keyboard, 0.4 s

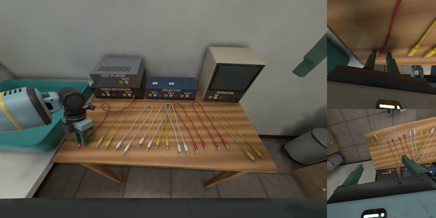R 334 109 199, 0 100 0, -100 0 0, 110. L -368 464 215, -16 91 -38, 92 0 -39, 28. Base. Head 0 49. Camera 481, 0 75 66, 100 0 0

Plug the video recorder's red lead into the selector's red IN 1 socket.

L> f3 x28
